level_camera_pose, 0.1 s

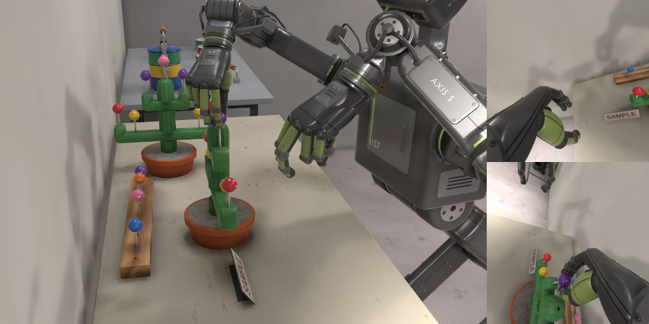R -51 335 1006, 4 100 7, -32 8 -94, 23, tips 15 25 125, 24 63 126, 7 63 126, -10 41 60, -22 40 55. L 97 321 744, -8 98 16, 88 0 47, 49, tips 15 -15 124, 24 -79 125, 7 -79 126, -10 -40 66, -21 -39 60. Base. Camera 640, 0 40 92, 100 0 0
R487584501504600507468508406023t500500500i500500500m500500500r500500500l500500500 L524580436492598516588500547049t500500500i500500500m500500500r500500500l500500500 B500500500

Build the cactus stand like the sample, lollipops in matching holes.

R488586501499599510467509406008t501506499i499495499m500498499 Lr500499500
